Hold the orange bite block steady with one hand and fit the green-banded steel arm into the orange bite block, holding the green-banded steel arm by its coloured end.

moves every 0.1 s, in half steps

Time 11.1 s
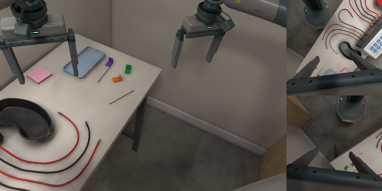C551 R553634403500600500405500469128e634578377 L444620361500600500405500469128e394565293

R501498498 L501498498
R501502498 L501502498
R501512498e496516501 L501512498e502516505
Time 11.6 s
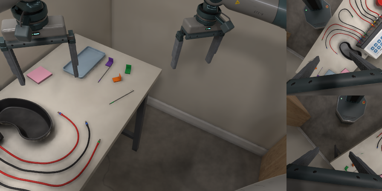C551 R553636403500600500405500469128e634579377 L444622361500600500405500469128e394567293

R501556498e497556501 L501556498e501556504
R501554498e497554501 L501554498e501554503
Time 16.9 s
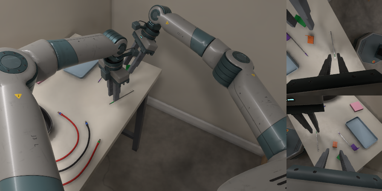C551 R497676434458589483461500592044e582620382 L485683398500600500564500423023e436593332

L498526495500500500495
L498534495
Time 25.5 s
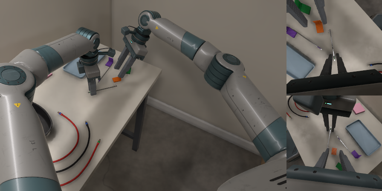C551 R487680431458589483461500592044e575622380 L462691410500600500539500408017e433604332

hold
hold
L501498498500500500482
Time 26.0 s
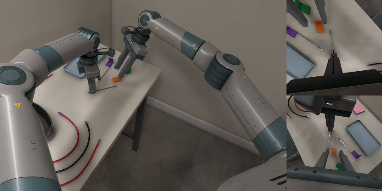C551 R487680431458589483461500592044e575622380 L462691410500600500539500408002e433604332

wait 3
R503508497
R505522498500500500494
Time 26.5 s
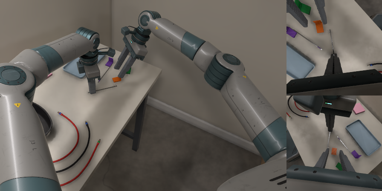C551 R487680431458589483461500592044e575622380 L462691410500600500539500408002e433604332

R507540498
R506552500
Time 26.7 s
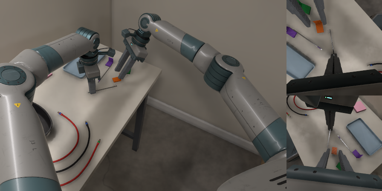C551 R488684431458589483461500592038e575623380 L462691410500600500539500408002e433604332

R504546499
R503530499
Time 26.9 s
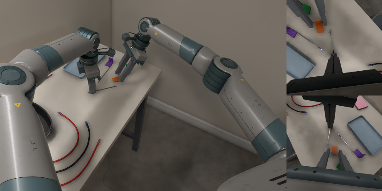C551 R488688431458589482461500592038e575626380 L462691410500600500539500408002e433604332

R503514497
hold
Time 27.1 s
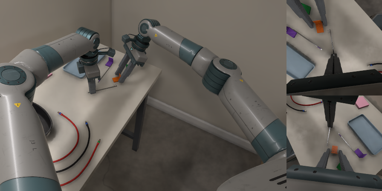C551 R488689431458589483461500592038e574627380 L462691410500600500539500408002e433604332

hold
R501498496500500500496
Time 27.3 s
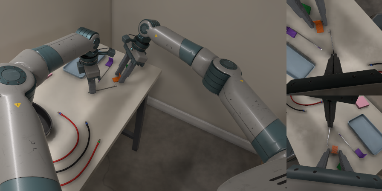C551 R488689431458589483461500592037e575627380 L462691410500600500539500408002e433604332

hold
R501498496500500500496
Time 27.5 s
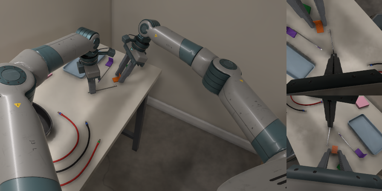C551 R488689431458589482461500592030e574627380 L462691410500600500539500408002e433604332

L504494501
R501498496500500500470 L507492505
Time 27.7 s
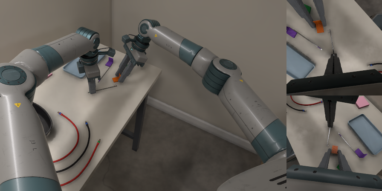C551 R488689431458589482461500592024e574627380 L462691410500600500539500408002e433604332

L513494511
L514496516
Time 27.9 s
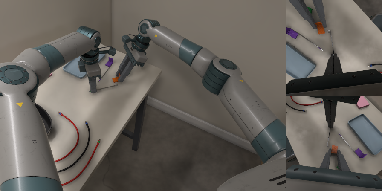C551 R488689431458589482461500592024e574627380 L463690412500600500538500408002e434604333

L510500514
L505498510
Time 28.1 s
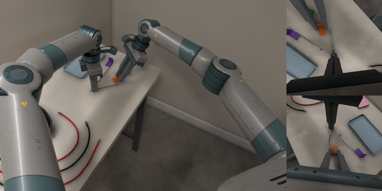C551 R488689431458589482461500592024e574627380 L463691413500600499539499408002e436605334

hold
hold
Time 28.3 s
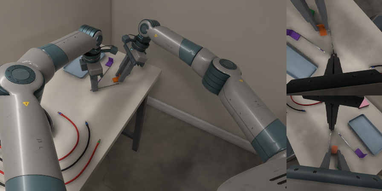C551 R488689431458589482461500592024e574627380 L464690413500600500539500408002e437605334

hold
L499498497
hold
L494498498
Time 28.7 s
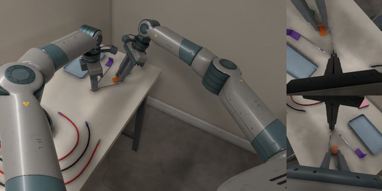C551 R488689431458589482461500592024e574627380 L463690413500600500539500408002e437605334

L494498500
L494498500
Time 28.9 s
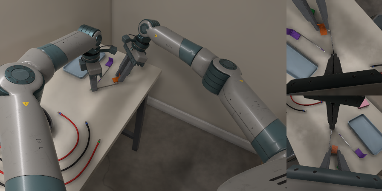C551 R488689431458589482461500592024e574627380 L463690414500600500539500408002e437605334

L496498499
hold
hold
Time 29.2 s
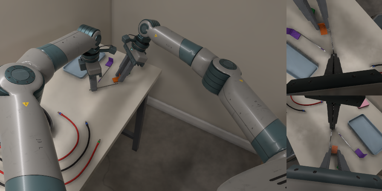C551 R488689431458589482461500592024e574627380 L462691414500600500539500408002e437605334

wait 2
L500498500
hold
L499498502
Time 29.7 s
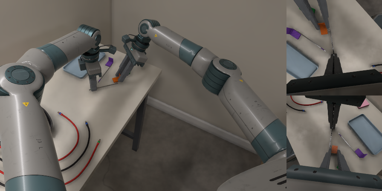C551 R488689431458589482461500592024e574627380 L462691414500600500539500408002e437605334

L499496504
L498496506
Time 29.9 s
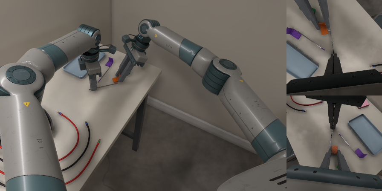C551 R488689431458589482461500592024e574627380 L462691414500600499538499408002e437606334

L498498506502496501500
L497498508502494501500
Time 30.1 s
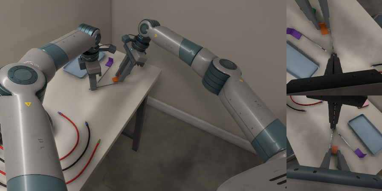C551 R488689431458589483462500592024e574627380 L462690415500600499538499408002e438606335

hold
hold
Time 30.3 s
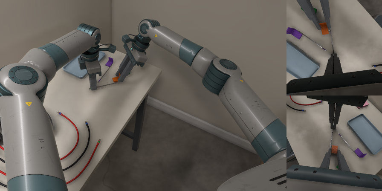C551 R488689431458589483462500592024e575627380 L462691415500600499539499408002e438606335

R503498492500498500500
hold
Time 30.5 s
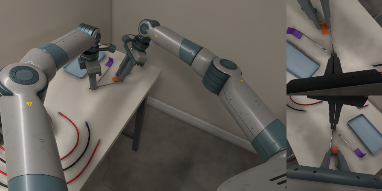C551 R488689432458589483462499592024e575627380 L462691415500600499539499408002e438606335

R503498492
hold
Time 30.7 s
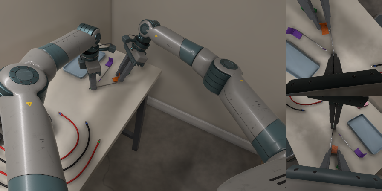C551 R488689431458589483462499592024e575627380 L462691415500600499539499408002e438606335

L497498501502494501500
R503498492 L497496501502484501500
L497496503502472501500
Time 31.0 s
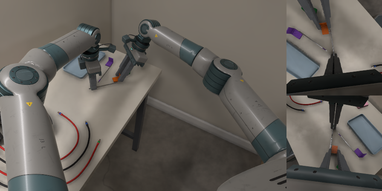C551 R488689432458589484462499592024e575627380 L462691415500600499540499408002e438606335

R503498491 L496496505502460501500
R504498489 L496496505502450501500
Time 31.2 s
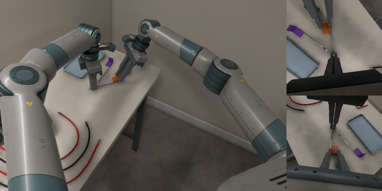C551 R488689432458589484462498593024e575627380 L462690415501600499546499411002e438606335

R505498487 L496496505501444503500
L496496505503442503500e514498507
